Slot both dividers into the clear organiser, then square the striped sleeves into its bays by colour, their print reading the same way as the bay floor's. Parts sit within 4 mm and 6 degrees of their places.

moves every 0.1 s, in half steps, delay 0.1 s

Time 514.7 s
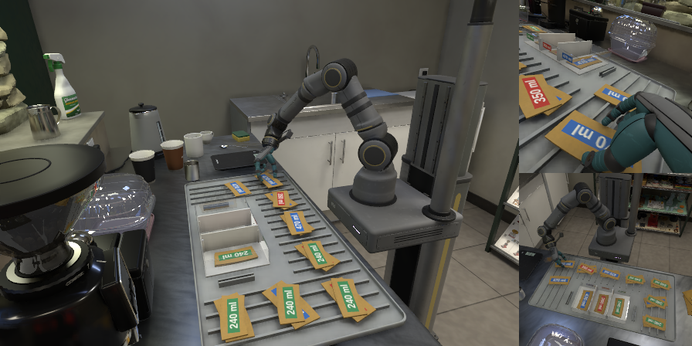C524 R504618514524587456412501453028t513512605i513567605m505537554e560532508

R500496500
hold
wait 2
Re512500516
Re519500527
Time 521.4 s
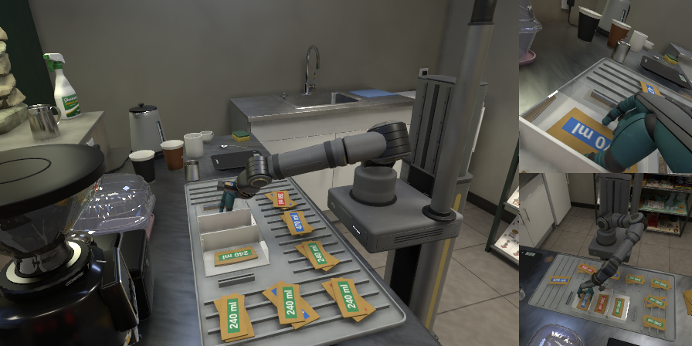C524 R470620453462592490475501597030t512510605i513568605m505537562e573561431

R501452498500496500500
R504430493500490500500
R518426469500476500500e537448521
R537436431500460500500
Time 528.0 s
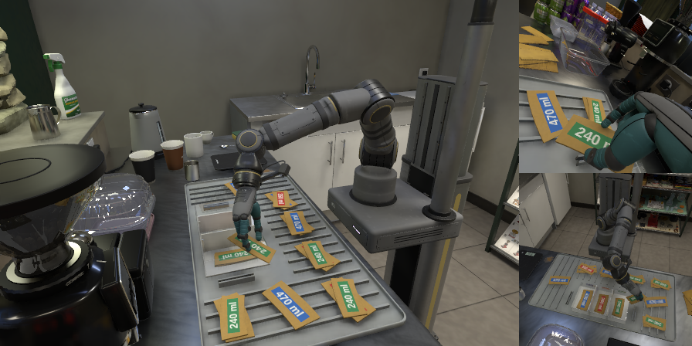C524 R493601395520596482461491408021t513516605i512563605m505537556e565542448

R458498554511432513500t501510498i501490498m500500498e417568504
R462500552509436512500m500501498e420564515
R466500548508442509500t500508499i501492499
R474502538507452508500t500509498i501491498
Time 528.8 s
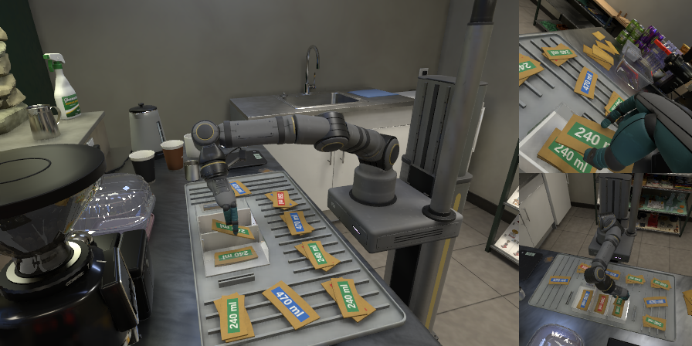C524 R482601410512599503525500403022t513516605i513563605m505538553e542560452

hold
R499498502
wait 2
R505522503499498502500
R510548506
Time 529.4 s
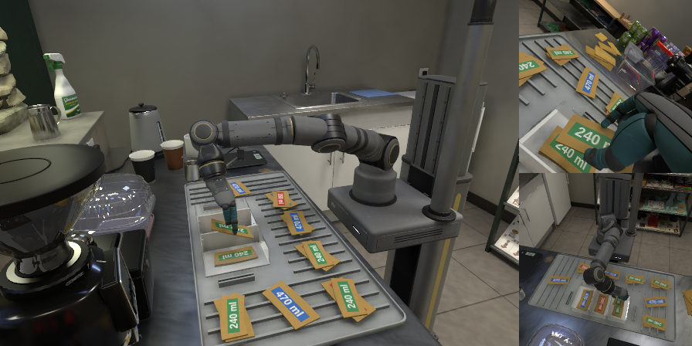C524 R482601410512599504526500403021t513516604i513563606m505537556e542561453

R510568506
R505574503502498501500
R497566501
R491556500
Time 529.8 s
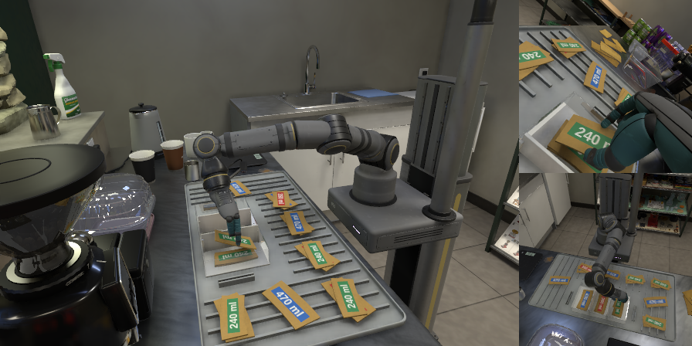C524 R483611411512599504527500404021t513516604i513563606m505537556e544562449

R493538501
R496524500
hold
Rm500500501
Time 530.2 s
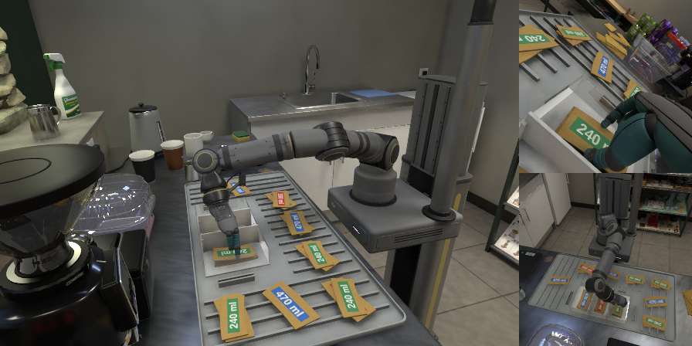C524 R482619410511599504528501404021t513516604i513563606m505537556e543565448

R501500503498500503500t500503500i500497500m500500502
R501500503497500505500t500499500i500500499m500500504
R501498503t500497500i500502500m500500505
Rm500500504
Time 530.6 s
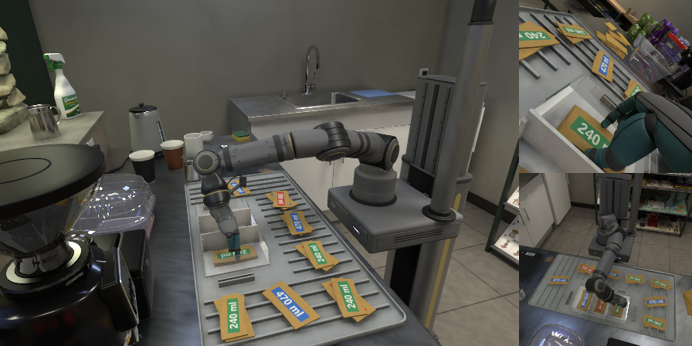C524 R482620411510599504528501404021t513516604i512563606m505537558e543565448

hold
hold
R500482500
R500466500500502500500
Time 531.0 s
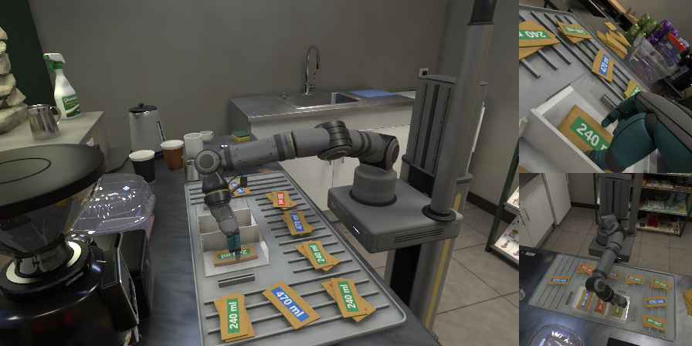C524 R482619410509600503528501404025t513514604i513565606m505537562e544564448

R501448498499508497500
R506440494498518495500
R519438479496536491500
R533446459495550488500t500498500i500502500
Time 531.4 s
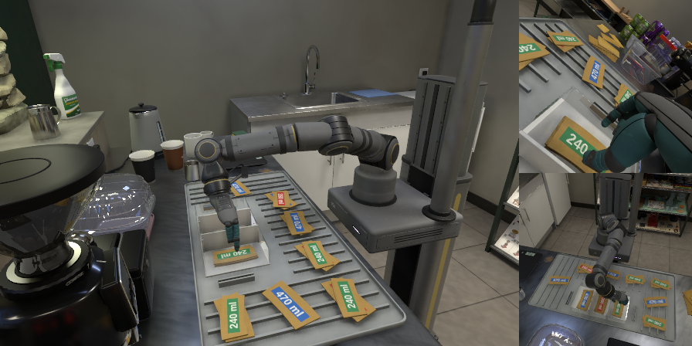C524 R483611409511599502521500402025t513514604i513565606m505537562e545561448

R548462440494560485500t500495500i500505500
R555480430494564483500i500504500
R557498427494566483500t500497500
R557510427494566483500
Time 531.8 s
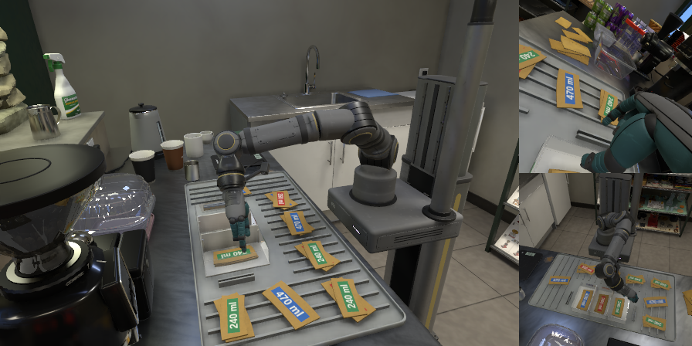C524 R491605399519598493486496401031t513510604i512569606m505537562e557552444

R557522427494566483500
R558530429494564483500
R556536433494564483500
R552538435493564484500
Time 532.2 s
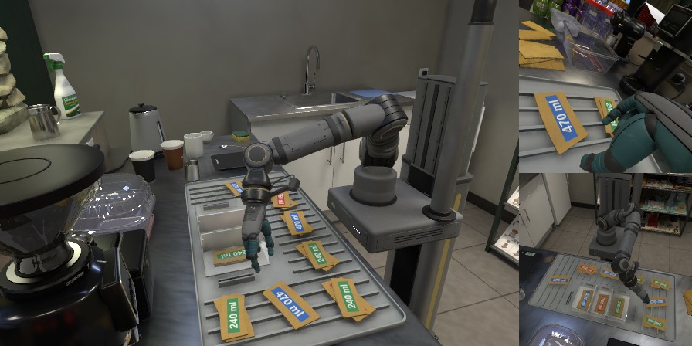C524 R501609386524595481449496414032t513509604i512569606m505537562e572548439

R549538442494558485500
R542536450495550488500
R533528461496540491500
R523520472497530494500
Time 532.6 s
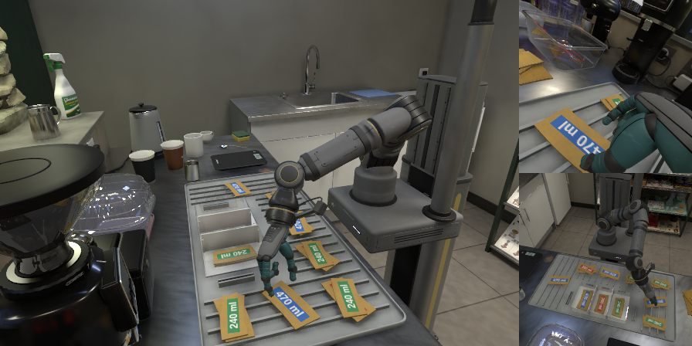C524 R509615375524592470423499436032t513509604i512569606m505537562e584548436

R513512485
hold
hold
hold
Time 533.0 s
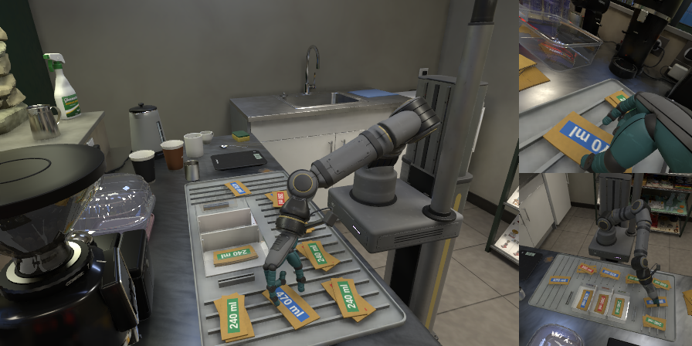C524 R511618372523591467417500444032t513509604i512569606m505537562e588550435

R499508497501500498500
R500516496
R500520496
R498518499
hold
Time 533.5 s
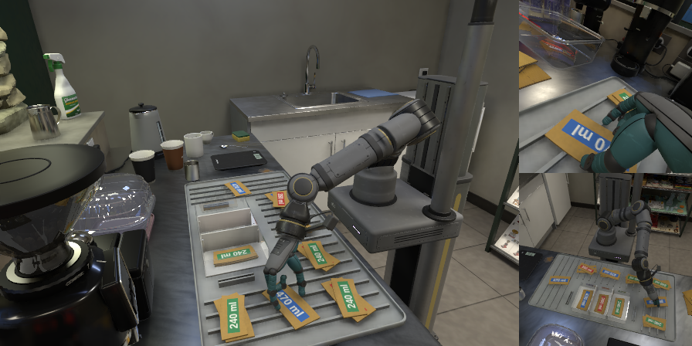C524 R512620371524591467417501444032t513509604i512569606m505537562e588551434

R499504502498500499500t500502500i500498500
R499502502497500498500t500505500i500497500
R499502502496500495500t500509499i500493499m500500498
R499502502494500494500t500512499i501490499m500500497
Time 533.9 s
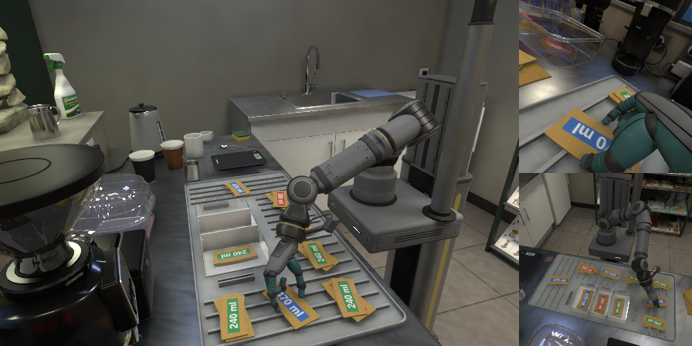C524 R511621371524591466417501444031t513510604i513569606m505537562e587551434

R499504502494500494500
R498504503494500494500m500500497
R498504503494500494500
R498504503492500493500m500500497
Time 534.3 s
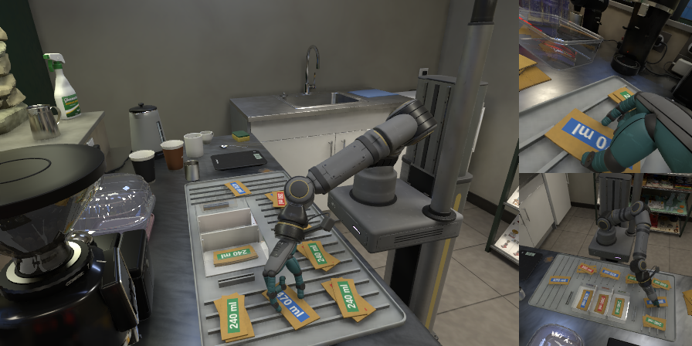C524 R511621371526589463417501444028t513512604i513567605m505537559e586551434

R499502502491500495500
R499498502
R499492502m500500498
R499482502
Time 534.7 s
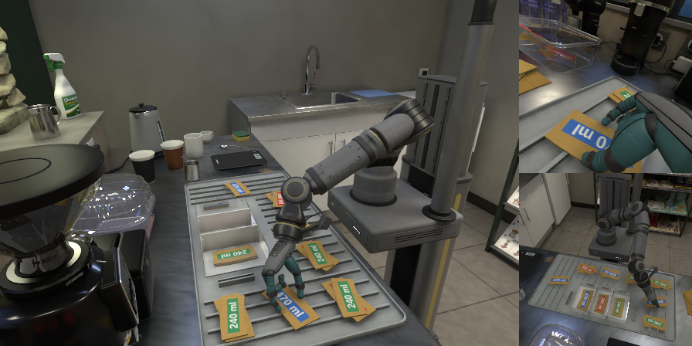C524 R511621371528587459417501444028t513512604i513567605m505537556e585550435

R499474502
R501478503m500501498
hold
R499496502
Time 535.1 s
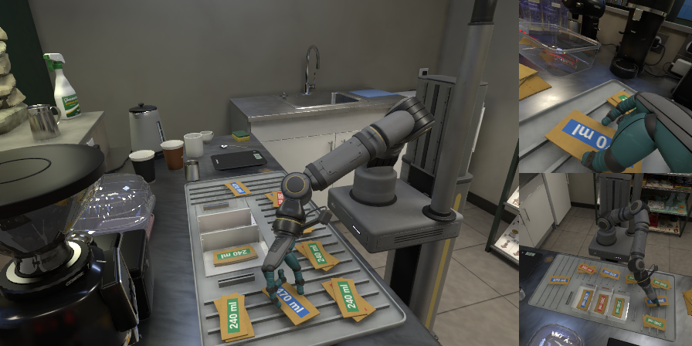C524 R511618371529587459417501444028t513512604i513567605m505537554e585549435

hold
hold
hold
R492488518501514498500
R483474539501528498500
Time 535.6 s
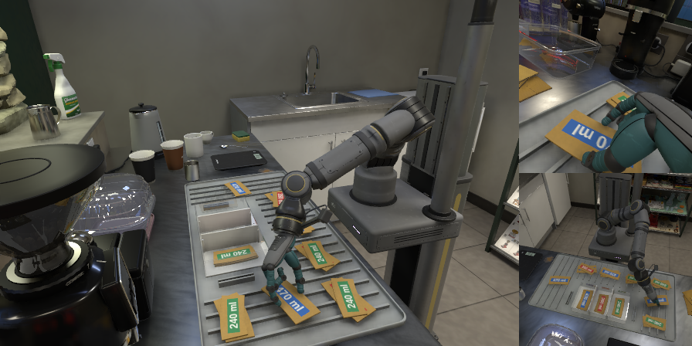C524 R511617371529587459417501444028t513512604i513567605m505538553e585549435

R473458560503544499500
R466450577503554499500
R460452588503562499500
R455460596503566499500
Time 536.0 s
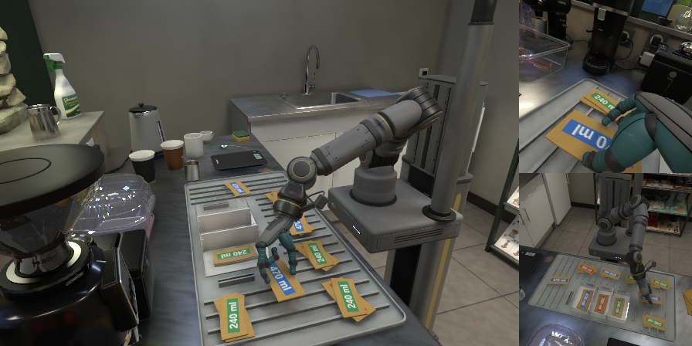C524 R506611381518587454406502467028t513512604i513567605m505538553e590545439

R453470600504568497500
R451478603504568497500
R449488602505570498500
R448494604504570500500
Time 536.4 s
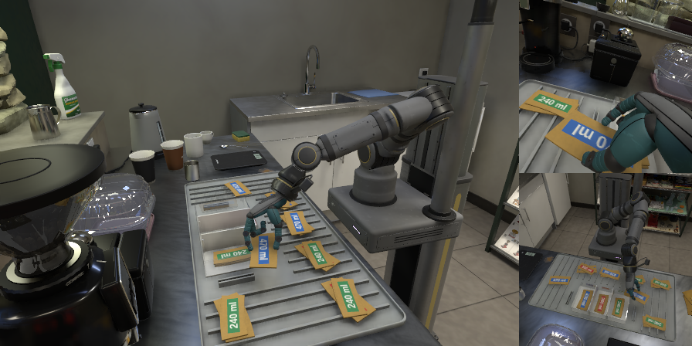C524 R498606398500588452400504506028t513512604i513567605m505538553e597544440

R449498602504568500500
R448498604504568500500
R448500604504568500500
R449500602505568498500
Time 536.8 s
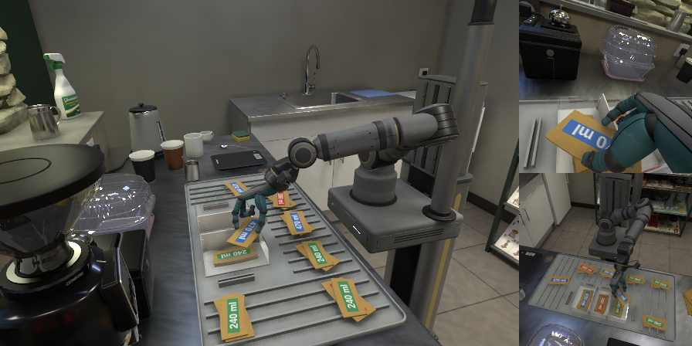C524 R489605416482589457411504545028t513512604i513567605m505538553e600553434

R449500602504570497500
R449500602505568498500e446540478
R449500602504568500500e438524488
R449500598504566500500e433510497
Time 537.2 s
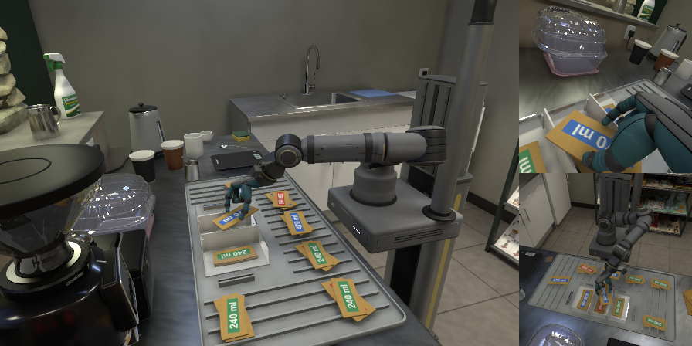C524 R480605433469590470436503577028t513512604i513567605m505538553e593563428

R454500589503560499500e429510499
R460500579503552499500e434506504
R467498562503540499500e447506505
R477498545502530501500
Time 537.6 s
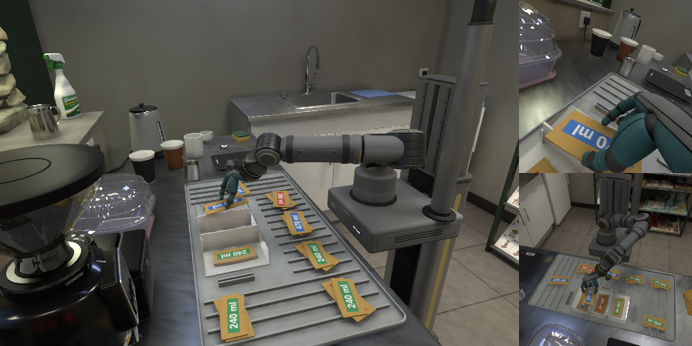C524 R472605448461591484465502594028t513512604i513567605m505538553e582564428

R485500526502518501500
hold
hold
hold
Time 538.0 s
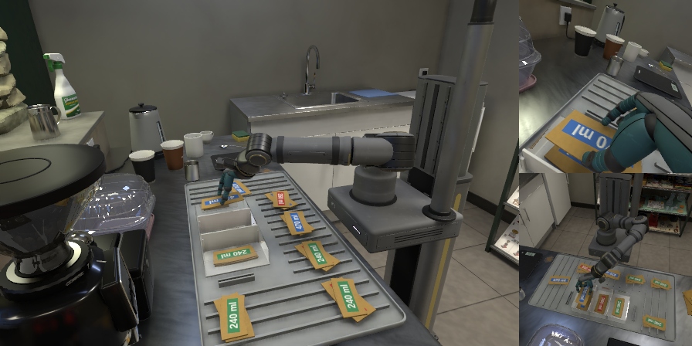C524 R470605453459591489476501597028t513512604i513567605m505538553e576566428

hold
hold
hold
R500498500
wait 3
R497518501498500499500e498494503
R496538503e495494504
R498554503e495500502
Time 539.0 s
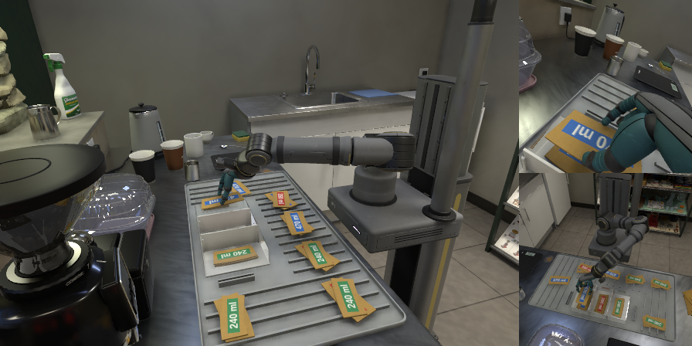C524 R470606453459591489476501597028t513512604i513567605m505538553e576566428

R498558503e496504500
R499552502e496502500
R499544502e497500501
R501530503
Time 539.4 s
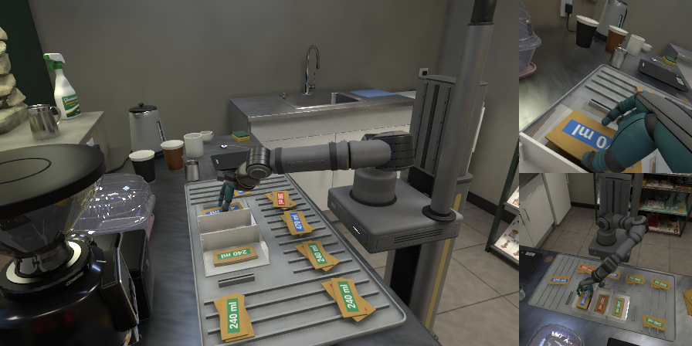C524 R470615453459591489476501597028t513512604i513567605m505538553e576566428

R499520502
hold
hold
R499500502501500498500t500507499i500494499m500499502
